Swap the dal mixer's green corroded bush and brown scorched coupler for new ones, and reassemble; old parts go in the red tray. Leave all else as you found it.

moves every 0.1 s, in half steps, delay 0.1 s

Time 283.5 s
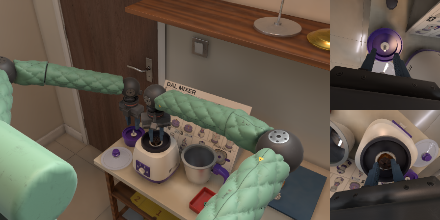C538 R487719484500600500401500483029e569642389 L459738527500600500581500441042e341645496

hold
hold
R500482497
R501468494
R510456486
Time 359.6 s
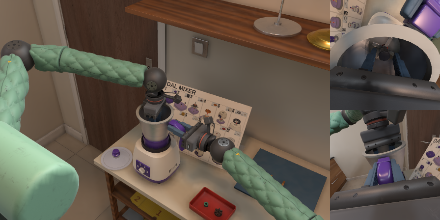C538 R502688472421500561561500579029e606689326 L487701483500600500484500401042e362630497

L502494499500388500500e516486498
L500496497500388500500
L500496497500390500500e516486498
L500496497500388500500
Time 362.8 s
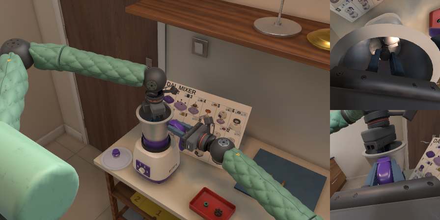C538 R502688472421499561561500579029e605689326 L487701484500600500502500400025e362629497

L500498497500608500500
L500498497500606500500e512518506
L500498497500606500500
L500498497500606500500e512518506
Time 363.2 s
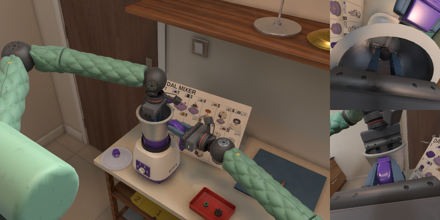C538 R502688472421499561561500579029e605689326 L487701484500600500438500421025e362632498

L500498497500608500500
L498498497500606500500e509518506
L499498496500606500500
L499498496501606502500e516516506
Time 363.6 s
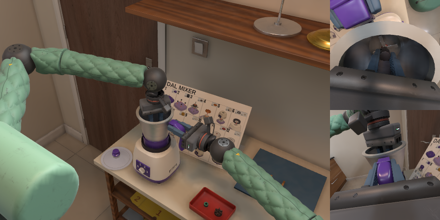C538 R502688472421499561561500579029e605689326 L487701484500600500400500499025e362636499

L500498497500606500500
L500498497500608500500e513516505
L499498498500606500500
L500498497501608502500e513514505
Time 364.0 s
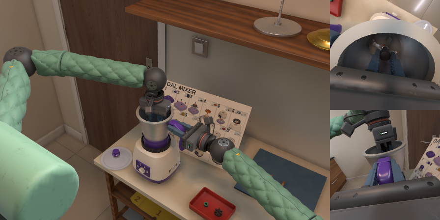C538 R502688472421499561561500579029e605689326 L487701484500600500421500561025e362638499

L500498497501600502500
L499498496500562500500
L499498496500522500500
hold
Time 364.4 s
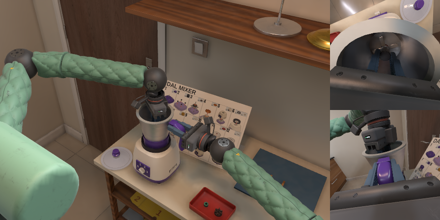C538 R502688472421499561561500579029e605689326 L487701484500600500467500594025e362640500

hold
L499498496500500500517
hold
hold
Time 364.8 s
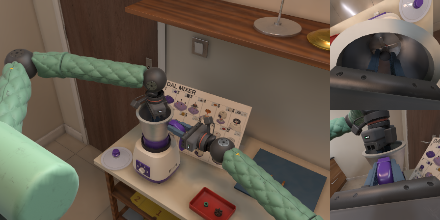C538 R502688472421499561561500579029e606689326 L487701484500600500467500595037e362640500

L500496497
L500496497500492500500
L500496497500454500500e513494501
L500496497500414500500
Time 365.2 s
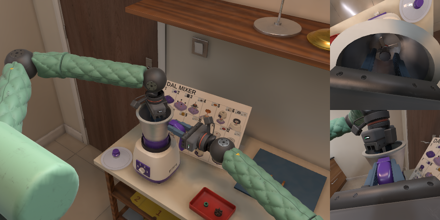C538 R502688472421499561561500579029e606689326 L487701484500600500462500592042e362639499

L500496497502396499500e514488500
L500498497502392499500
L500496497500388500500e517490500
L499498496500388500500
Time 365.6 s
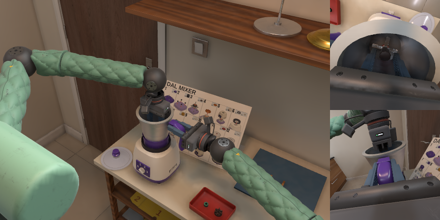C538 R502688472421500561561500579029e605689326 L487701484500600500408500540042e362636499

L500496497500390500500e513492501
L500496497500390500500
L500496497500390500500e514488500
L499496496500388500500
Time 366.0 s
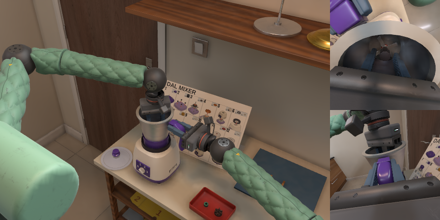C538 R502688472421499561561500579029e605689326 L487701484500600500408500462042e362634498

L499496496500388500500e514490500
L498498497500388500500
L500496497500392500500e514488500
L500496497500388500500
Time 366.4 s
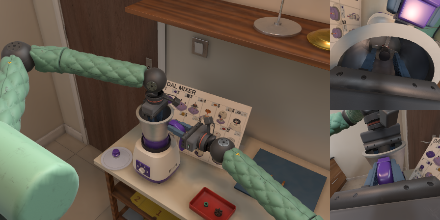C538 R502688472421499561561500579029e605689326 L487701484500600500474500403042e362631498

L500496497500388500500e516486498
L500496497500390500500
L500496497500388500500e516486498
L499498496500390500500
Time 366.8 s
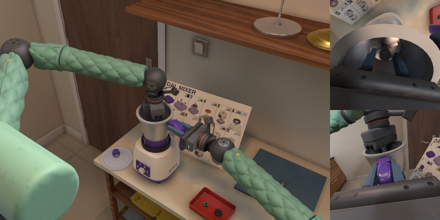C538 R502688472421499561561500579029e606689326 L487701484500600500544500410042e363627497

L499496496502390499500e516486498
L499496496500388500500
L500496497500390500500e516486498
L499498498500390500500
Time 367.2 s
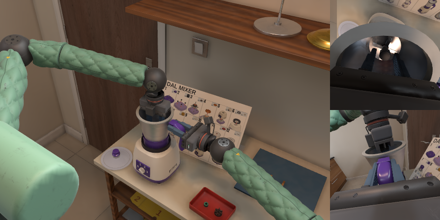C538 R502688472421499561561500579029e605689326 L487701484500600500598500479042e363623496

L500496497502388499500e517480496
L499496496500392500500
L499496496500412500500
L500498497500438500500e517494500
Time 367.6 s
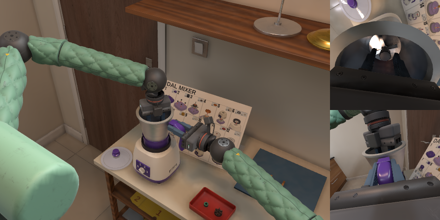C538 R502688472421499561561500579029e605689326 L487701484500600500589500546042e363620494

L500498497500466500500
L500496497
hold
L499496498502500499460
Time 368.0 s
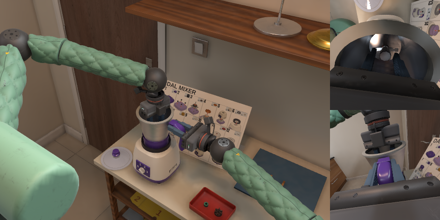C538 R502688472421499561561500579029e606689326 L487701484500600500577500564042e364618494

L500496497502500499460
L499496496500500500460
hold
L500496497500508500500
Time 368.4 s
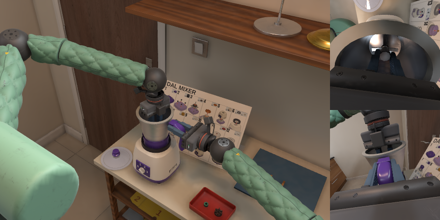C538 R502688472421499561561500579029e606689326 L487701484500600500577500564025e364618494

L500496497500544500500
L500496497500582500500e511520509
L498496497500602500500
L499496496500604500500e511522509
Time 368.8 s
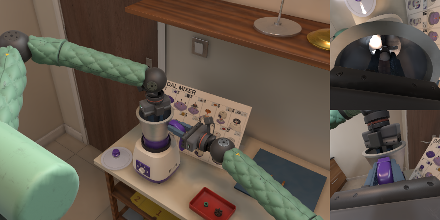C538 R502688472421499561561500579029e605689326 L487701484500600500596500529025e363621495

L499496496500608500500
L500496497501606502500e514522510
L499498498501608502500
L500498497500606500500e513520508
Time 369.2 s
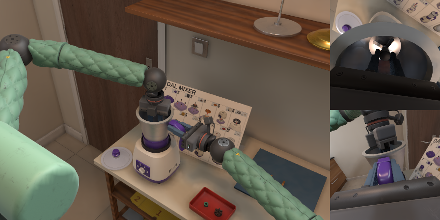C538 R502688472421499561561500579029e605689326 L487701484500600500588500453025e363625496

L499498496500606500500
L499498496501606502500e513520508
L499498496501606502500
L500498497500608500500e515520507
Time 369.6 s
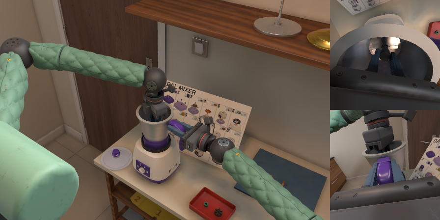C538 R502688472421499561561500579029e605689326 L487701484500600500530500404025e362629497

L499498498500606500500
L500498497500608500500e512518506
L499498496501606502500
L499498496502606499500e513516505
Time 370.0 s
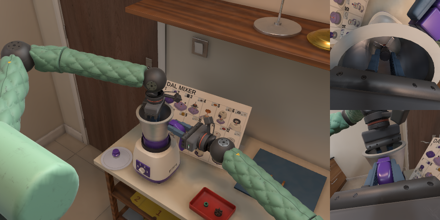C538 R502688472421499561561500579029e605689326 L487701484500600500454500411025e362632498

L500498497500608500500
L500498497500608500500e512518506
L500498497500604500500
L500498497502606499500e509518506
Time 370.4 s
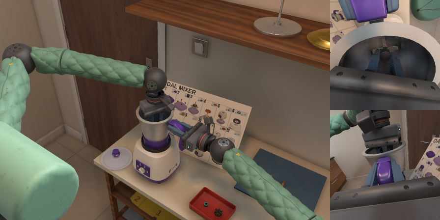C538 R502688472421499561561500579029e605689326 L487701484500600500405500469025e362635499

L500498497502608499500
L500498497500608500500e509518506
L498498497500604500500
L498498497500608500500e512512504
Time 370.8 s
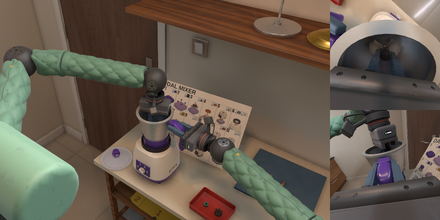C538 R502688472421499561561500579029e605689326 L487701484500600500411500545025e362638499

L500498497500606500500
L500498497500600500500
L500498497500562500500
hold
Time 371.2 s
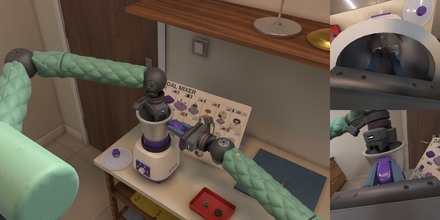C538 R502688472421499561561500579029e605689326 L487701484500600500464500593025e362640500

hold
hold
L499498496500500500517
Le511498502
hold
